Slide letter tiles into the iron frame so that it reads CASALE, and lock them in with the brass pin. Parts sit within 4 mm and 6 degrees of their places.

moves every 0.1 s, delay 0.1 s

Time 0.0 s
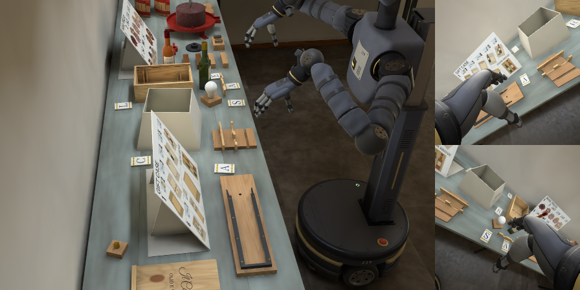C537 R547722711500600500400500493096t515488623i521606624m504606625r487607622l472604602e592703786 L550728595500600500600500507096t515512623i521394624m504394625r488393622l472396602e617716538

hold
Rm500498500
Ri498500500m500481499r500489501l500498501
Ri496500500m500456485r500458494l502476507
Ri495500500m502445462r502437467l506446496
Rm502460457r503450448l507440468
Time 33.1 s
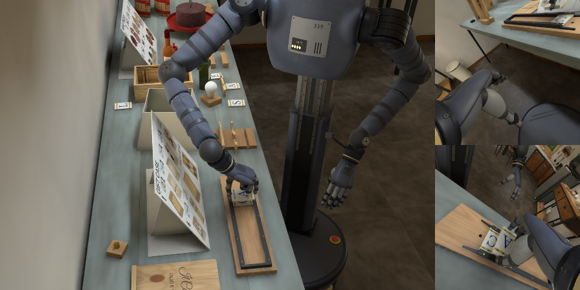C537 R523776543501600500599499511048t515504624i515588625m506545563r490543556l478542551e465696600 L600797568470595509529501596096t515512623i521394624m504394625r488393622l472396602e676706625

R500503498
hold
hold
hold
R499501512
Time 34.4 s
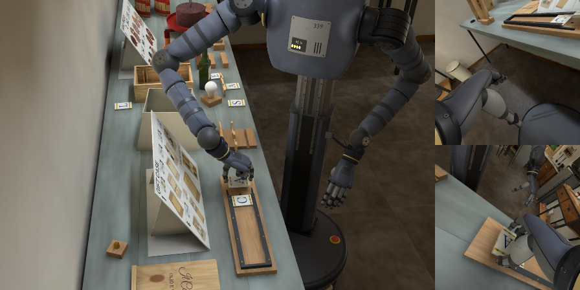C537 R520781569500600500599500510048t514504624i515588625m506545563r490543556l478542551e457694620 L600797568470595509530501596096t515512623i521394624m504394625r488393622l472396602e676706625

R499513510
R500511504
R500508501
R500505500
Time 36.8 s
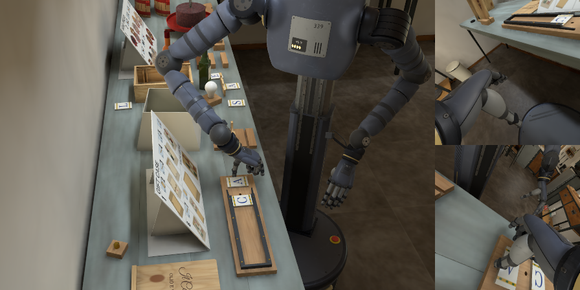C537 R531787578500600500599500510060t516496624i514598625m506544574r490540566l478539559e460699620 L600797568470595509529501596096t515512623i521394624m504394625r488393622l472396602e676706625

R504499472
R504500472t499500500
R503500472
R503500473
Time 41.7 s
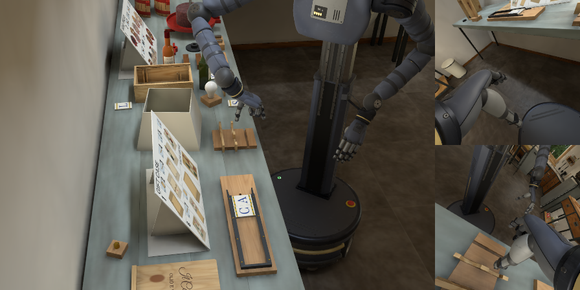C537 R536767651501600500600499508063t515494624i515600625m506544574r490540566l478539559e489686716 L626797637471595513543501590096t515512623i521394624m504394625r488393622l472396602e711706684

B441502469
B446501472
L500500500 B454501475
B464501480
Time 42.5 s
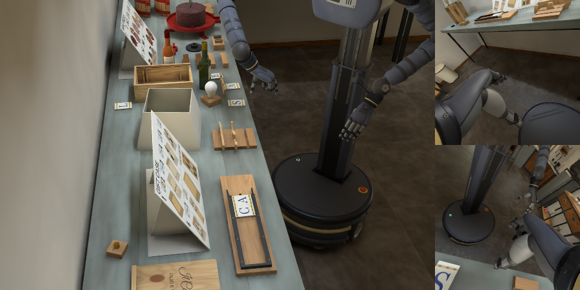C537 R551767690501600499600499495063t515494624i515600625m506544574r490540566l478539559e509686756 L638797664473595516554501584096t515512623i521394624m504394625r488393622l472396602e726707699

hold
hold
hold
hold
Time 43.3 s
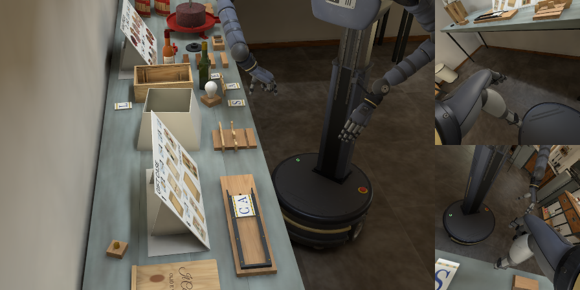C537 R546769692500600500600500497063t515494624i515600625m506544574r490540566l478539559e509685758 L638797663473595517554500584096t515512623i521394624m504394625r488393622l472396602e726707699

R467508526500496500500
R464509528500495500500
R465509526500495500500
R471508522501496500500
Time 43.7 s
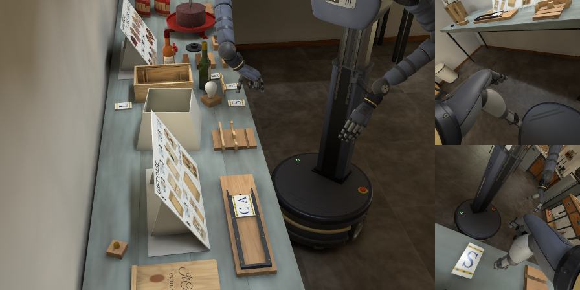C537 R533772703500600499600500503063t515494624i515600625m506544574r490540566l478539559e509682765 L638797664473595517554501584096t515512623i521394624m504394625r488393622l472396602e726707699

R477506519501497500500
R483504514
R488503509500499500500
R494502504
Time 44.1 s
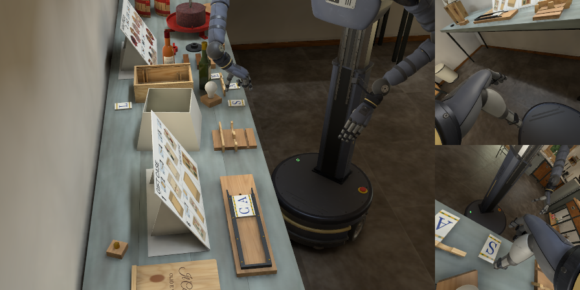C537 R523775711501600500600499507063t515494624i515600625m506544574r490540566l478539559e509681767 L638797664473595517554501584096t515512623i521394624m504394625r488393622l472396602e726707699

R498501501
hold
R500500500
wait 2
R500510499
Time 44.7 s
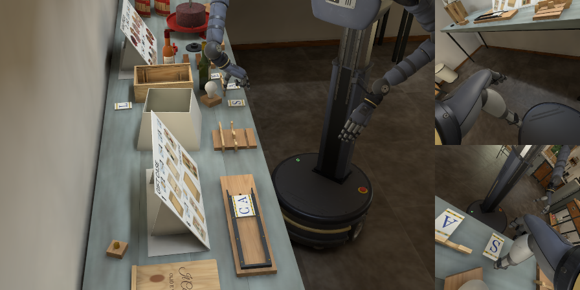C537 R522775711501600500600499507063t515494624i515600625m506544574r490540566l478539559e509681767 L638797664473595517554501584096t515512623i521394624m504394625r488393622l472396602e726707699

R500520499
R500526499500499500500
R500528499
R500526500
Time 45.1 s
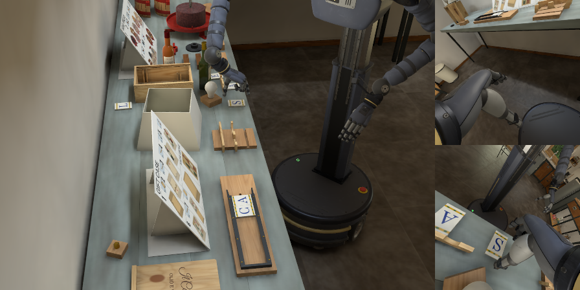C537 R522784710501600500600499508063t515494624i515600625m506544574r490540566l478539559e511687762 L638797664473595517554501584096t515512623i521394624m504394625r488393622l472396602e726707699

R500520500
R500513500
R500507500t500505500i500495500
R500504500t500513500i500487500
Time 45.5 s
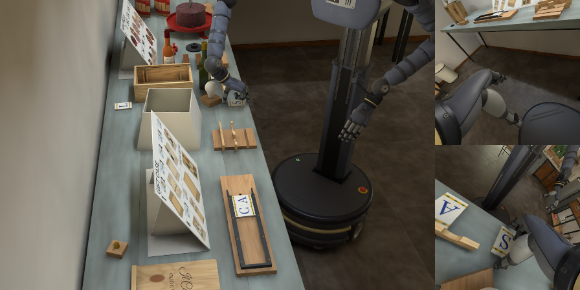C537 R522792711501600500600499508061t515495624i515598625m506544574r490540566l478539559e512691759 L638797664473595517554501584096t515512623i521394624m504394625r488393622l472396602e726707699

R500503500i500488500
Rt500514500i500489500
Rt501509501i501492501m500500499r500500499
R500504500t501515501i501485501m500500497r500500497l501501498
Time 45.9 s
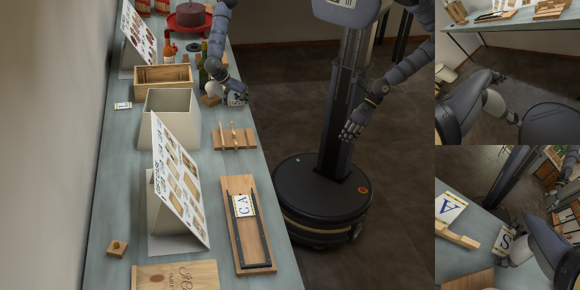C537 R522792710500600500600500508050t515502624i514590625m506544574r490540566l478539559e512691759 L638797664473595517554501584096t515512623i521394624m504394625r488393622l472396602e726707699

Rt501519500i502480500
Rm500500497r500500497l501500497
Rm500500497r500500497l500500498
R500503501m500500497r500500497l500500498
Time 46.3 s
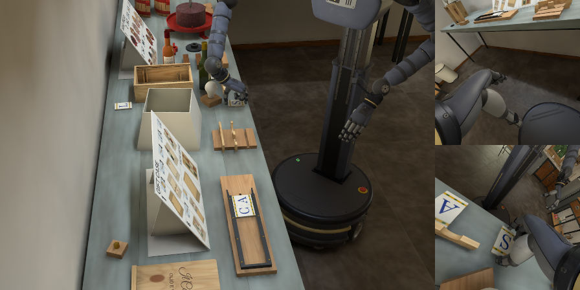C537 R522792710500600500600500508048t515504624i515589625m506544571r490540563l479539557e512691759 L638797664473595517554501584096t515512623i521394624m504394625r488393622l472396602e726707699

R500494501m500500497r500500497l500500498
R501484499
R503478488500501500500m500500497r500501497l500501498
R507478478500502500500
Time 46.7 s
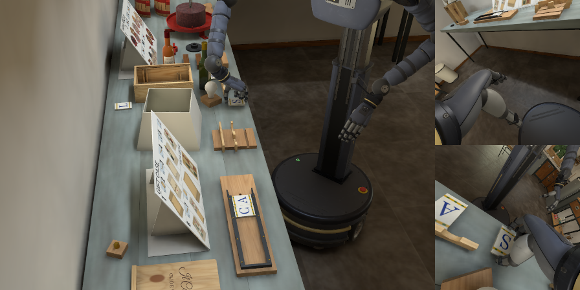C537 R522788710500600500600500508047t515504624i515588626m506544567r490540559l479540554e511688761 L637797664473595517554501584096t515512623i521394624m504394625r488393622l472396602e726707699

R511480466500502500500m500500497r500501498l500501498
R513482458500503500500
R514484454500504500500m500501498r499501498l500501498
R514486453500504500500
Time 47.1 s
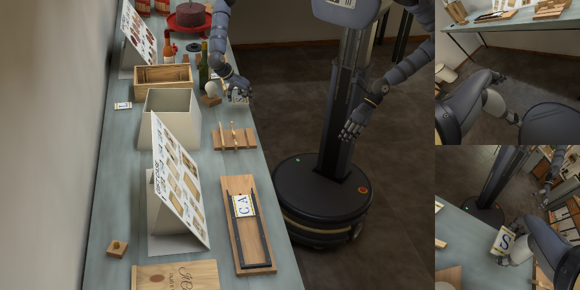C537 R527779694500600500600500503047t515504624i515588626m506544564r490541557l478541552e510689752 L638797664473595517554501584096t515512623i521394624m504394625r488393622l472396602e726707699

R514486453500503500500e500503466
R514487453500503500500
R512489452500504500500
R511490451500504500500
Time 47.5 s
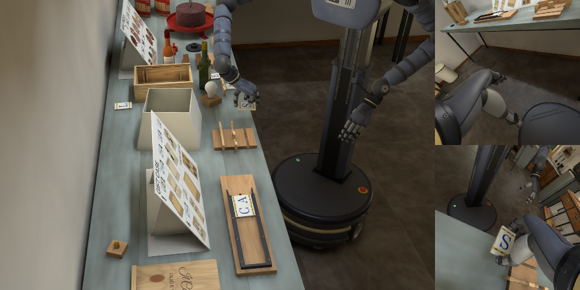C537 R534773670500600500600500497048t515504624i515588626m506545563r490542556l478542551e511691737 L638797664473595517554501584096t515512623i521394624m504394625r488393622l472396602e726707699

R509492451499505500500
R508493451499505500500
R508494452500504500500
R508494454500504500500
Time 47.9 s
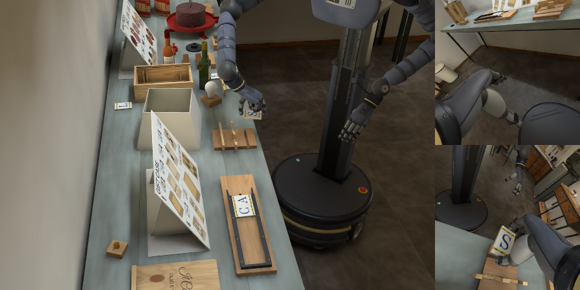C537 R537770651501600500600499491048t515504624i515588626m506545563r490542556l478542551e517692718 L638797664473595517554501584096t515512623i521394624m504394625r488393622l472396602e726707699

R507495459499504500500
R505496466499504501500
R503497475
R502498483500502500500t502518500i500483499r500501500
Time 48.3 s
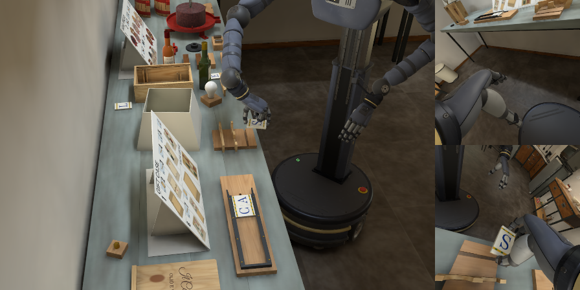C537 R540768633500600500599500485048t515504624i515588626m506545563r490542556l478542551e524692705 L638797664473595517554501584096t515512623i521394624m504394625r488393622l472396602e726707699

R501499491
R500499497499500500500
hold
R500500501
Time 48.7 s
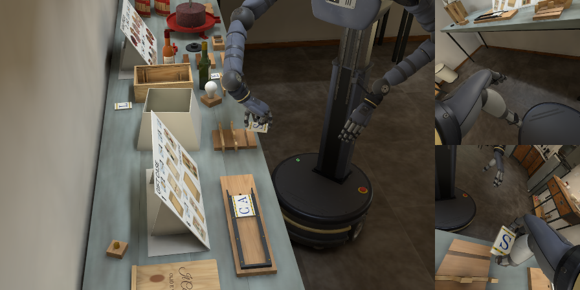C537 R541768630501600500599499484048t516504624i514588625m506545563r490543556l478542551e525691702 L638797664473595517554501584096t515512623i521394624m504394625r488393622l472396602e726707699

hold
B508500501
B521500502
B534500503
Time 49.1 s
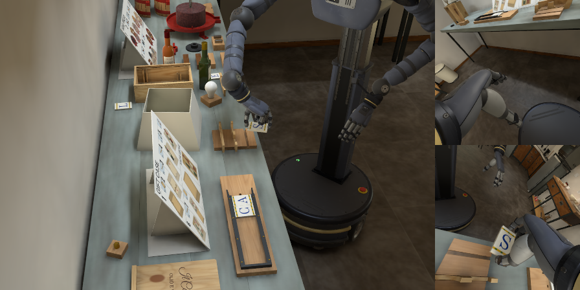C537 R540767629501600499599499485048t516504625i514588625m506545563r490543556l478542551e523691699 L637797662473595516554501584096t515512623i521394624m504394625r488393622l472396602e724707696

Rt500518499 B545500504
B554500504
B559500505
B558500505
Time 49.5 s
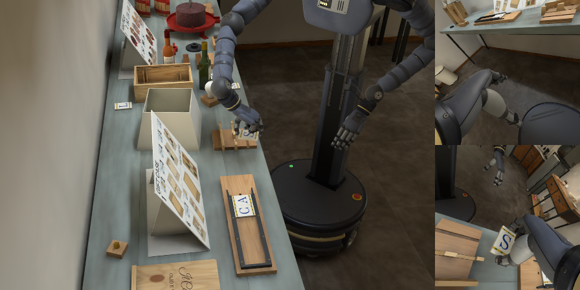C537 R525768608501600500599499486048t516504624i514588625m506545563r490543556l478542551e509691680 L622797643473595516553501585096t515512623i521394624m504394625r488393622l472396602e710707679

B554500505
B547500504
B537500503
Rt499518500i502482500 B523500502
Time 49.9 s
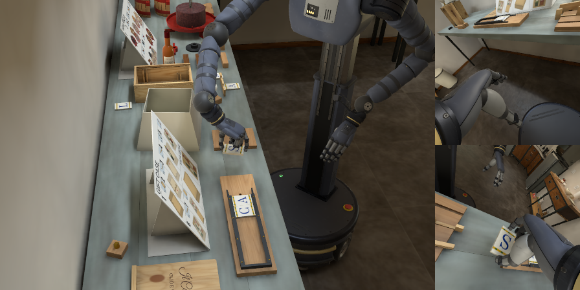C537 R513768590501600500599499487048t516504624i514588625m506545563r490543556l478542551e496691662 L609797626473595516552500585096t515512623i521394624m504394625r488393622l472396602e697707663

B510500502
B510500510
B522501526
R500500498 B536502544
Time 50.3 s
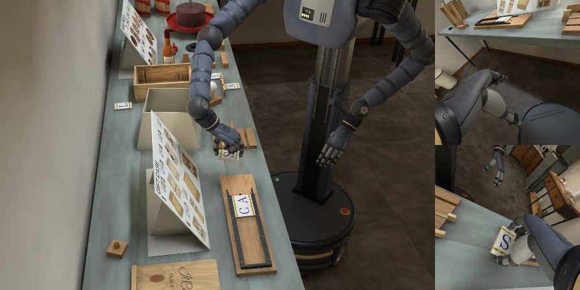C537 R513767585501600499599499489048t514504624i515588626m506545563r490543556l478542551e493691652 L608797623472595515550501587096t515512623i521394624m504394625r488393622l472396602e694707661

B546502554
R498505493 L498502494 B549503556
B545502553
B535501540
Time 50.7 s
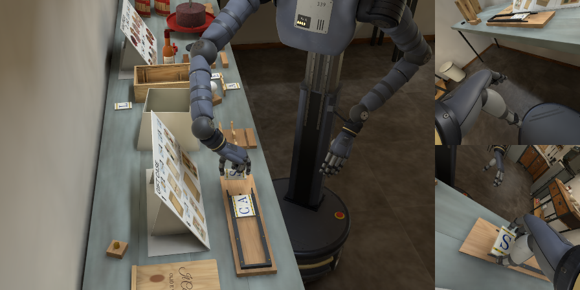C537 R521769549501600500600499508048t514504624i515588626m506545563r490543556l478542551e490692616 L607798604470595510533500594096t515512623i521394624m504394625r488393622l472396602e686707659

Rt502518499 B520501523
R500497505
R498498504 L499499503
hold
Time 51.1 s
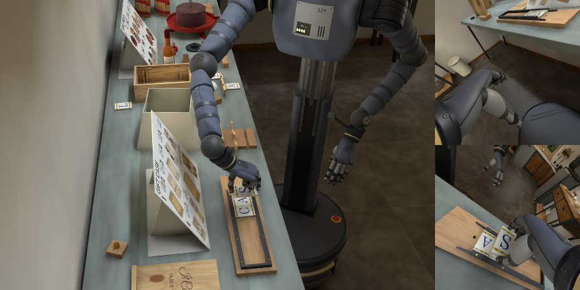C537 R524768542501600500599499512048t515504624i515588626m506545563r490543556l478542551e489691608 L608797600470595509529500596096t515512623i521394624m504394625r488393622l472396602e684707658

R500499500
hold
hold
hold
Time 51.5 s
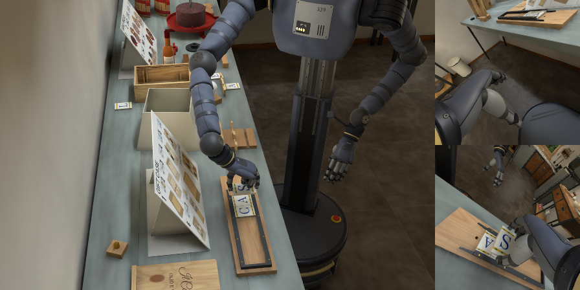C537 R523768542501600500599499512048t515504624i515588626m506545563r490543556l478542551e489691608 L608797601470595509529500596096t515512623i521394624m504394625r488393622l472396602e683707658

hold
R498503514
R497508528
R495513540500501500500
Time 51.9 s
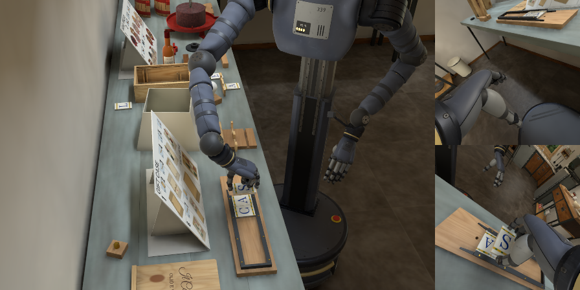C537 R523770548501600500599499512048t515504624i515588626m506545563r490543556l478542551e484693613 L608797601470595509529501596096t515512623i521394624m504394625r488393622l472396602e683707658

R494516546
R494519546
R495521540
R497524528
